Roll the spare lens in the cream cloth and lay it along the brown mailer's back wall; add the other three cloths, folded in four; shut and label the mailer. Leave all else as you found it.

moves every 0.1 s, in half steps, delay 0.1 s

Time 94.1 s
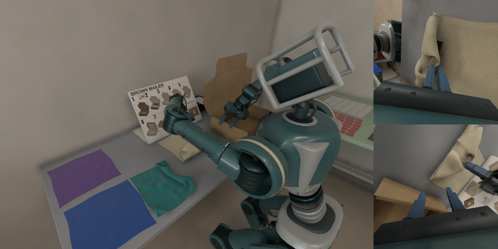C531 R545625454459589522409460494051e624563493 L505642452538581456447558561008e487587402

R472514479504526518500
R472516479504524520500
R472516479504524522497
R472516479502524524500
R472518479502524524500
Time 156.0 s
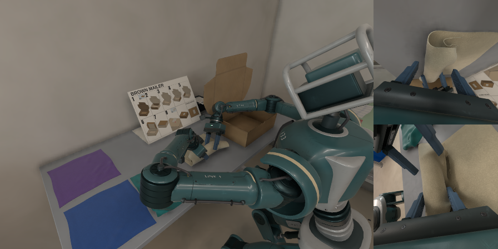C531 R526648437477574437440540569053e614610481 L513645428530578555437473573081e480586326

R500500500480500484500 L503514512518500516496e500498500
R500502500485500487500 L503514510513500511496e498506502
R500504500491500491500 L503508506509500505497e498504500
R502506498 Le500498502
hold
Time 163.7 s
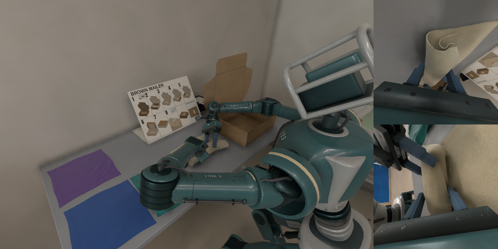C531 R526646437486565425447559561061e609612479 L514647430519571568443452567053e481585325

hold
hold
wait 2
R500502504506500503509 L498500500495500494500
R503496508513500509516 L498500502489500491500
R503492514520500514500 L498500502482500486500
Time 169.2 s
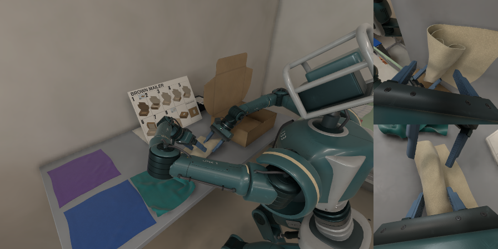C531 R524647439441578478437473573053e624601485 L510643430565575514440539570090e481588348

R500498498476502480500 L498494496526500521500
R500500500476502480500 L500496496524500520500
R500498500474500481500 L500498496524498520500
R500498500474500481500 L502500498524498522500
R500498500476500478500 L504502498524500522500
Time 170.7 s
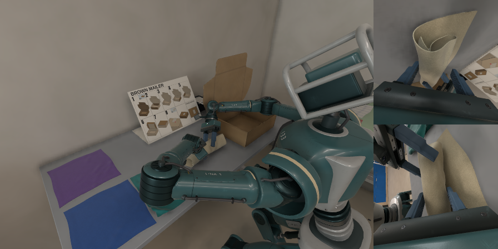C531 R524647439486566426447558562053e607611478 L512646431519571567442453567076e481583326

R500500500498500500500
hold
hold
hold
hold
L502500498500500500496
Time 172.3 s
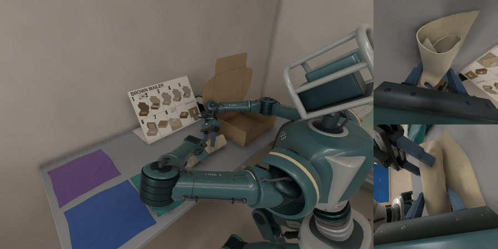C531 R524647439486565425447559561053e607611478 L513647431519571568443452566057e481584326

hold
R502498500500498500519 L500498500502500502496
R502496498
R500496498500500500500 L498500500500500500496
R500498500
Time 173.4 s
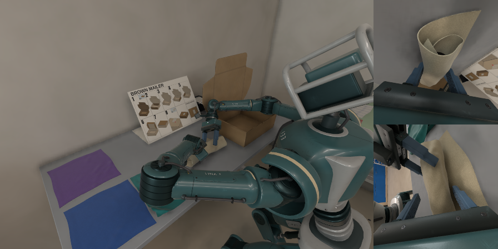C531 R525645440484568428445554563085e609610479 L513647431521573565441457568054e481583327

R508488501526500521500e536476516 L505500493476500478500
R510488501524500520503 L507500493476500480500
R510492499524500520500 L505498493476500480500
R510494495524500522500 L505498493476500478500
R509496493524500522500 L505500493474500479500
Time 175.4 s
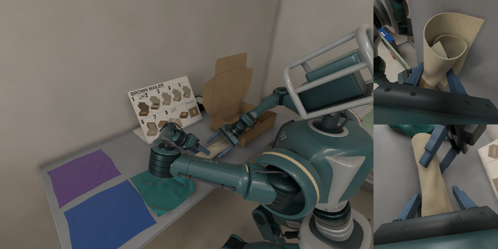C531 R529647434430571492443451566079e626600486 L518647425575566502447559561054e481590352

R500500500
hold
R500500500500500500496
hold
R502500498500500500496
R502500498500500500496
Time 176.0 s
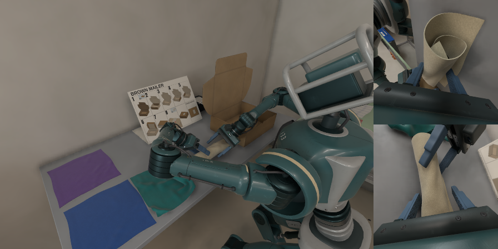C531 R529647434430571491443451566075e626600486 L518647425575566502447559561054e481590352

hold
R500500500500500500496
hold
R500500500500500500496
hold
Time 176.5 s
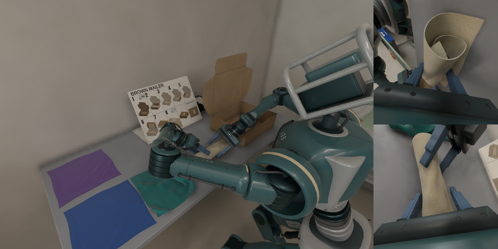C531 R529647433430571491443451566064e626600486 L518647425575566502447559561054e481590352

R500500500500500500496
hold
R500500500500500500496
hold
R500498500500500500496 L502498500500502498512
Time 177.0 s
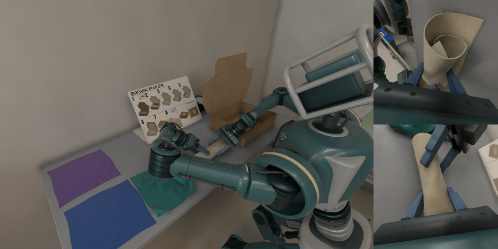C531 R529647433430571491443452566056e626600486 L518647425575566502447559561054e481590351

hold
R500498500500500500496 L500500500500500500500
hold
R500500500500500500496
hold
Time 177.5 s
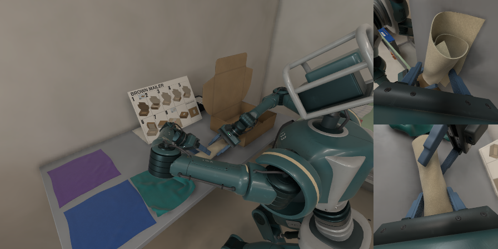C531 R529647433430571491442452566054e626600486 L518646425576565502447559561066e481590352

hold
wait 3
R500500500496500496500 L496496500504500504507
R500500500489500491500 L492490499511500509512
R500500500482500486500 L492488497517500512500
R500500500478500482500 L490490499520500516506
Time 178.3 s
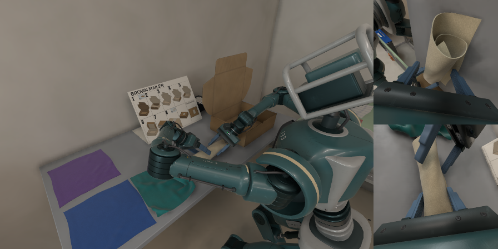C531 R529647433434574487440458569054e626599486 L517645425572569506445553564078e481589350

R500500500476500480500 L492490499520500518500
R500500498474500481500 L494492499522500518503
R502500498476500480500 L496494496522500518500
R502502500476500478500 L498494496522500518500
R500500500476500478500 L500494496522500518500
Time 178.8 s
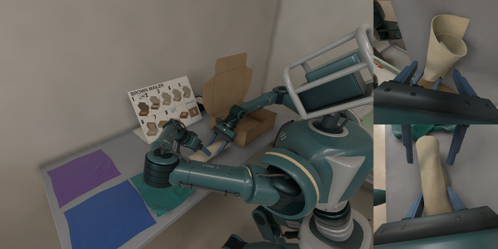C531 R529647433449580470435487575054e624598485 L515643424560577521438529573085e480586340

R500500498476500480500 L500496496522500518504
R502502498476500480500 L500498496522500518500
R502502500476500480500 L500498496522500520500
R500500498476500480500 L502500498520500518500
R500500498476500478500 L504502498520500518500
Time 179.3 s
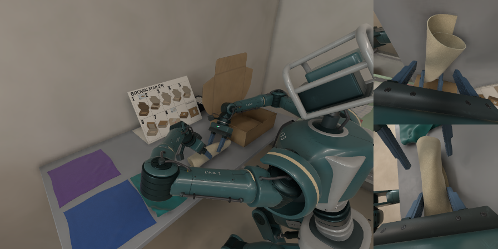C531 R529647433465580451436517574054e621602484 L515642423545581538435501576089e480584330

R500500500476500480500 L508504499518498522500
R502500498476500480500 L510502503515498527500
R502500500476500480500 L513502507513498529500e509464507
R500500500478500480500 L515506509511496531497e508464517
R500500500482500484500 L515508511509494531500e505474528
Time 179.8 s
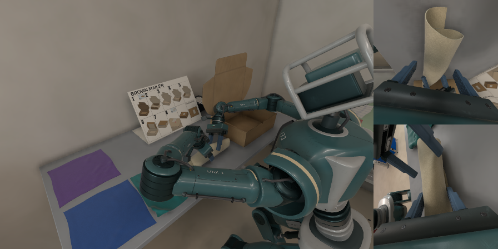C531 R529647433480572433442546567054e616608482 L517643424524583551437474573089e482580327

R500500498487500489500 L515508513509494531500e501488534
R500500500491500495500 L513508513509494531500
L511508513509492529496
L510510515504492522500
L506512516499494512496
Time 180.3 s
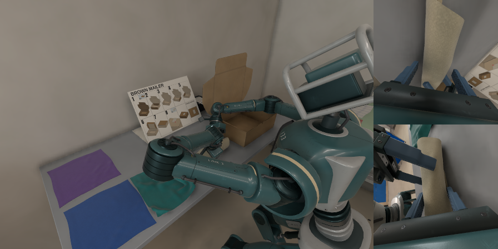C531 R529647433485567427446556562054e613610481 L522645428497582558443451566082e483575337

L503512512496496504500
L501510508
L500506504
hold
hold
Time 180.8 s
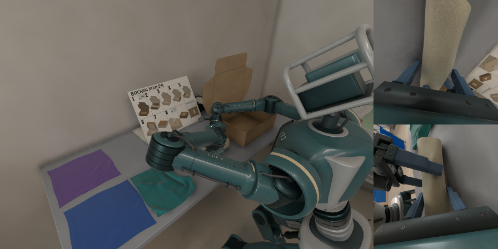C531 R529647433485567427446556562054e613610481 L522648430493582556443450566078e483575344

L500502502500500500495
L498504502
L498504502
L500504502500500500495
hold
L500500500500500500495
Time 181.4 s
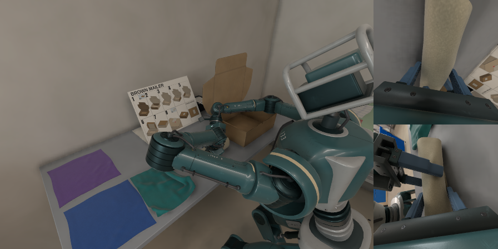C531 R529647433485567427446556563054e613610481 L522648431493583556443450566068e483576345

hold
L500498500500500502495
hold
L498498502502500500495
hold
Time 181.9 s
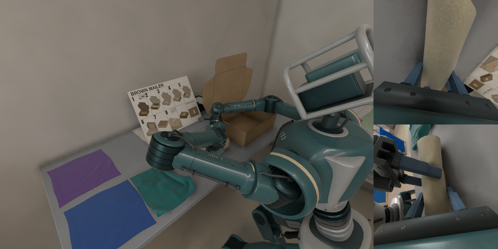C531 R529647433485567427446556563054e613610481 L522649430492583556444450566059e483575345

L498498502500500500495
hold
L498496502502498500495
hold
hold
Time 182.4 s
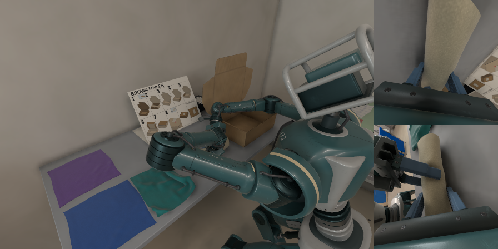C531 R529647434485567427446556563054e613610481 L522649430493583556444451566054e483576345

L496498502
hold
R502500496500498500516
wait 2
L500498502500500500505
hold
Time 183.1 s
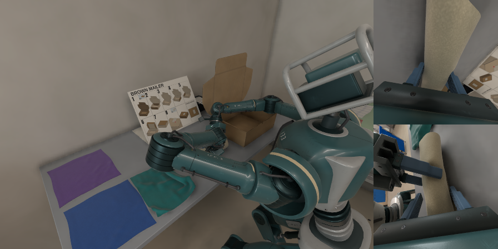C531 R529647433485567427445556562070e613610481 L522649431493582556443450566054e483576345

hold
hold
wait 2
R501492510502502502503
R504478520506502503504
R511462531509498507500e519470510
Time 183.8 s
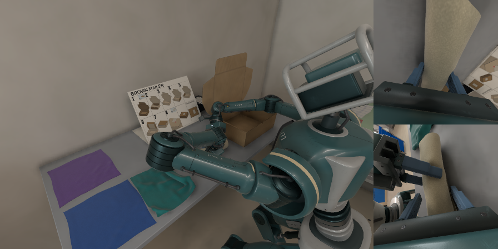C531 R530645435484568428445555564074e613609481 L522649431493583556443450566054e483576345

R516454537511496511500e521460512
R522456534517492512500e527462511
R527460529521488512496
R528464523521484512500
R530470519521480512495
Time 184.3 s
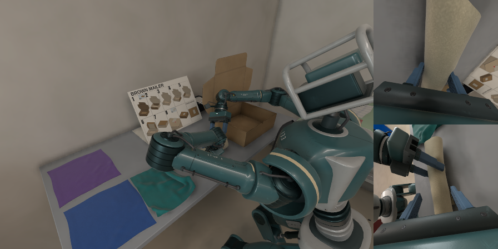C531 R535634443481576438435538566070e620600484 L522649431493583556443450566054e483576345

R532472519523480512500
R532472519523480512500
R532472517521480512500
R532472517521480512496
R532470519523480512500
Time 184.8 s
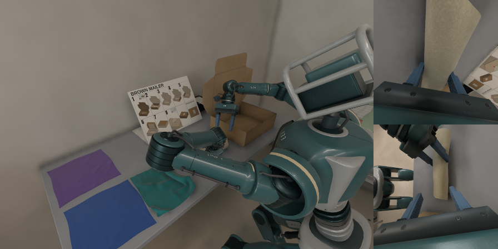C531 R544626449482586452420515558062e627593486 L522649431493583556443450566054e483576345

R534472521523480512497
R541478524519478512500
R547484527515474511500
R554488533513472511500
R556492535511470509497
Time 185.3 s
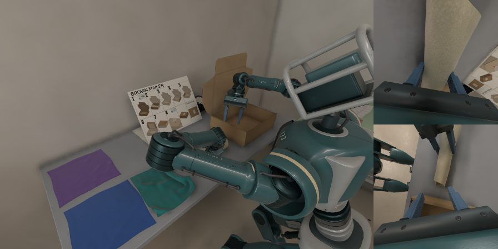C531 R555620455480591465409495540059e637589487 L522649431493583556443450566054e483576345

R560494534509470509500
R558492532509470509500
R558492534511470509500e552498495
R558492534511472509497
R560492534511472509500
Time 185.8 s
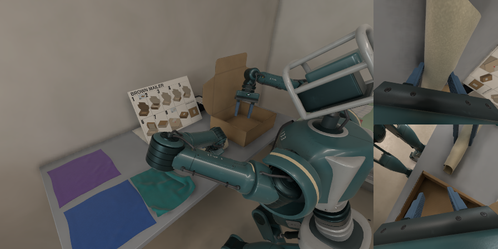C531 R571618466480593469402483512053e652591486 L522649431493583556443450566054e483576345

R558494534511470509500
R558492534511470509500
R558492534511470509500
R558492534511470509500
R558492534511470509496
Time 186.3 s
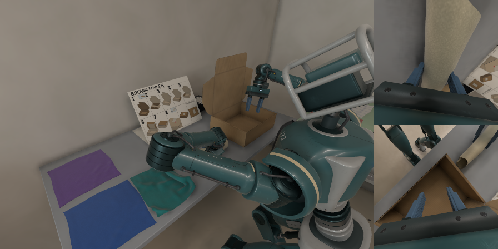C531 R587616475480594473405474482053e666593484 L522649431493583556443450566054e483576345

R558492534511470509500
R558492534511470509496
R558492534511472509500
R558492534511472509500
R551494531511474507500
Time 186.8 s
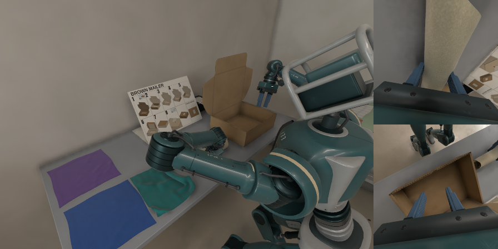C531 R603613485478595477417469453048e679595479 L522649431493583556443450566054e483576345

R543496526509478507500
R532496519507482505500
R523496514504488504500
R511498507502494502500
R502500502502498500500
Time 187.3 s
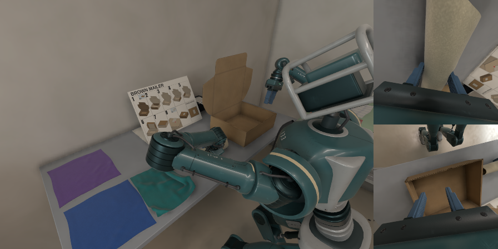C531 R612612491476595479428468438048e685596475 L522649431493583556443450566054e483576345

R500500500
hold
hold
L500490500
L500478502e506482497
L502466504e510474495
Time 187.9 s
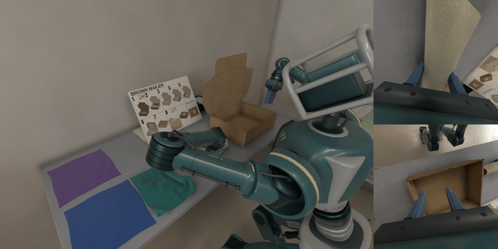C531 R612612491477595480428469438048e686596475 L522648431493583556443451566054e483575345

Re502496498 L504456504e509474493
L507446509e512472497
L510444515e514470503
L514446521e517472512
L519448524e518470516
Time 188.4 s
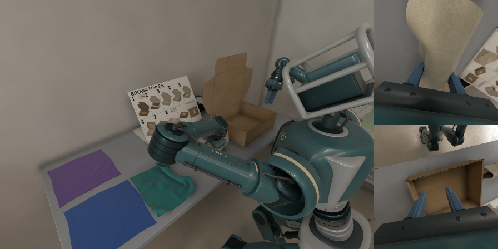C531 R612612491477595480428469438048e686596474 L524636433493583556443451566054e486568344

L521448526
L521448528502500502500
L521450528
L521450528
L519454526
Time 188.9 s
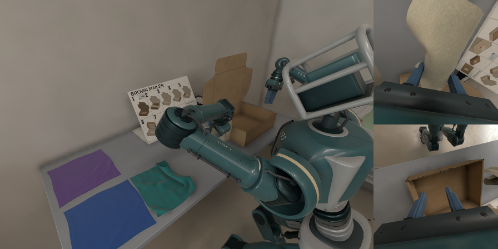C531 R612612491477595480428469438048e686596474 L529622440492582556444450566054e491560350

L516460522
L512470515
L509480509
L505488506
hold
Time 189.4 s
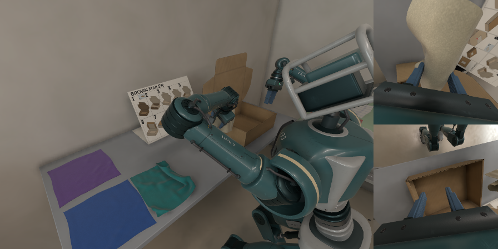C531 R612612491477595480428469438048e686596474 L533613446492582556444450566054e495557354

hold
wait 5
B500498500
B500497500
B501495500
B501494500
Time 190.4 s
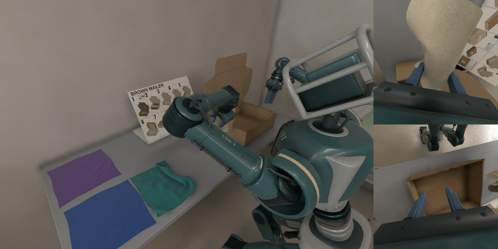C531 R613612492477595480428469438048e686596475 L534612446492582556444450566054e495556355

B501494500
B502493500
B502492500
B502491500
B502491500
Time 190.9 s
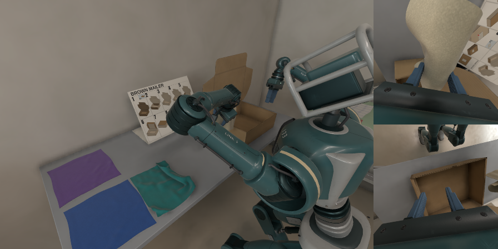C531 R615612495477595480428469438048e689596478 L536612450493582556444450566054e497556358

B502490500
B502490500
B502490500
B502490500
B502490500
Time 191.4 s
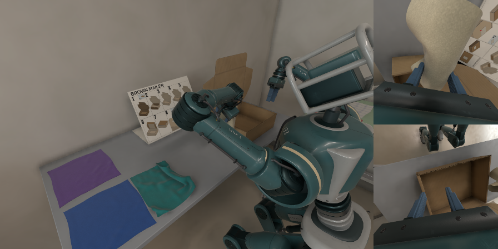C531 R619612499477595480428469438048e692596482 L540612454492582556444450566054e501556362

B502491500
B502492500
B502492501
B501493501
B501494500
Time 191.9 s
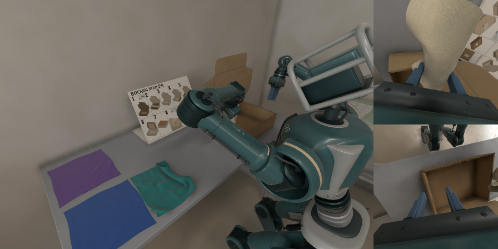C531 R621612503477595480428469438048e695596487 L542612458492582556444450566054e504556366

B501495499
B501496500
B501497500
hold
hold
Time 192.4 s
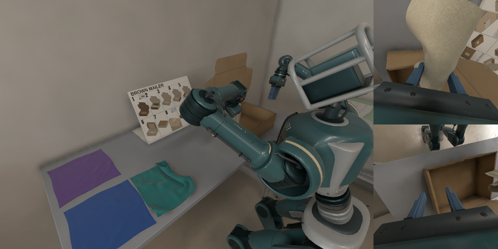C531 R623612506477595480428469438048e697596489 L544612460492582556444450566054e506556368

B500499500
B500497500
B501496500
B501495500
B501494500
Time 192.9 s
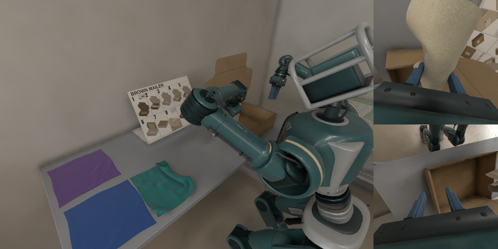C531 R624612506477595480428469438048e697596489 L545612461492582556444450566054e506556369

B502493500
B502492500
B502491501
B502491501
B502490500
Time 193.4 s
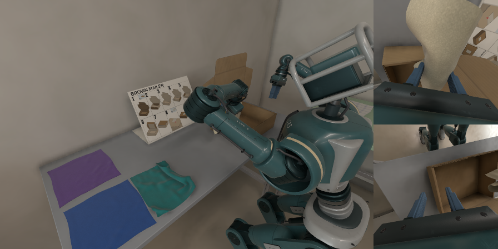C531 R626612510477595480428469437048e700596493 L547612464492582556443450566054e509556372

B502490500
B502490500
B502490500
B502490500
B502491500
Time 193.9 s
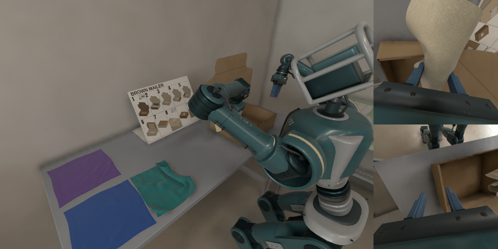C531 R630612514477595480428469437048e703596497 L551612469492582556443450566054e512556377

B502492500
B502493500
B501493500
B501494500
B501495500
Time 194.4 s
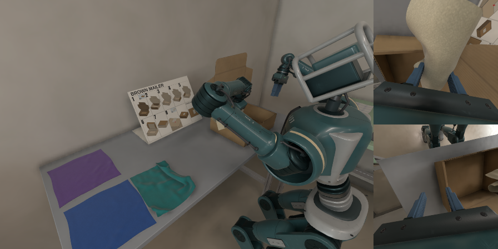C531 R632612518477595480428469437048e706596501 L553612472492582556443450566054e515556381

B501497500
B500498500
hold
B500498500
B501498500
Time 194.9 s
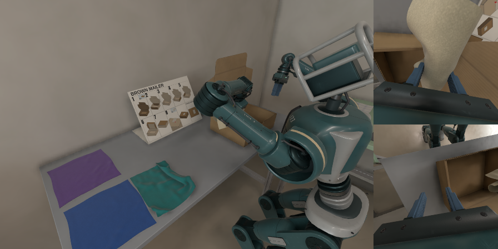C531 R633612519477595480428469437048e707596502 L555612474492582556443450566054e516556382

hold
hold
hold
hold
hold
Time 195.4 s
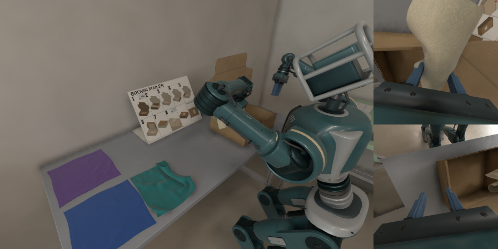C531 R634612520477595480428469437048e707596503 L555612474492582556443450566054e516556382

hold
L509498507
L518500516
L527500525
L534498535
L542500542500502500500
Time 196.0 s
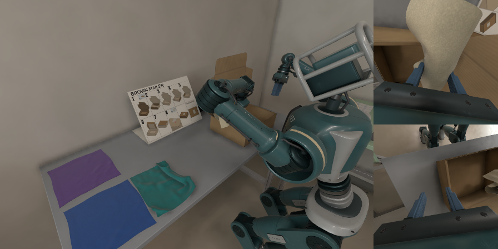C531 R634612520477595480428469437048e707596503 L558613478492582556443450566054e518556387

L549502547
L549500549502502500500
L547500550502502500500e541496552
L537506549e537502549
L523514550e528512543
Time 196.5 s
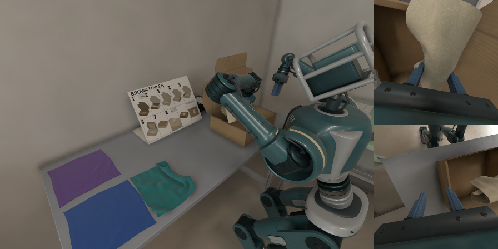C531 R634612520477595480428469437048e707596503 L571613491493582556444450567054e528555403

L501524550e518522538
L485532550e507528533
L480540544e503532530
L482548538e501534526
L486548525e500530520
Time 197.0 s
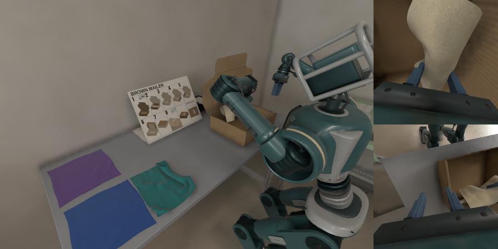C531 R634612520477595480428469437048e707595503 L571621505493583556444450567054e532561413

L491544513e499522514
L496536504e499514508
L496524502
L498510502500502500500
hold
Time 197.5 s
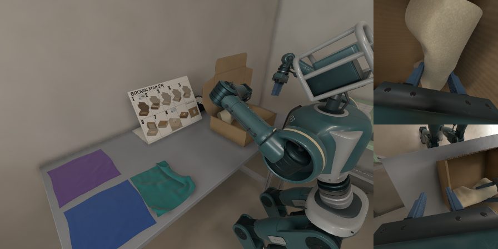C531 R634612520477595480428469437048e707596503 L568633509493582556445450566054e532567417

L500498498
hold
hold
L500498500
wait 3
L504502496
L507508491
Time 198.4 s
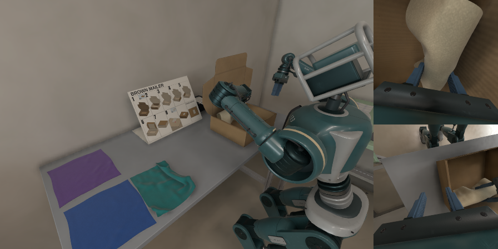C531 R634612520477595480428469437048e707596503 L568634509494582556445450567054e532568417

L513514487
L518520482
L518520482
L518522482
L518524480
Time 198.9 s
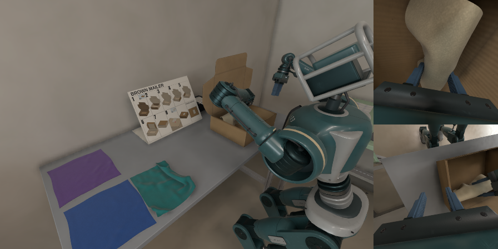C531 R634612520477595480428469437048e707596503 L572639505493582556445450567054e533568418

L516524480
L514524482
L513524485
L509520489
L505512493
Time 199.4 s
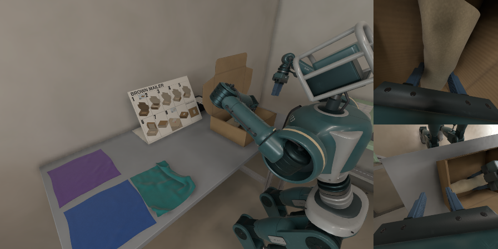C531 R634612520477595480428469437048e707596503 L576646500494582556445450567054e533569419

L504506498
L502502498
hold
hold
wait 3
L496500504
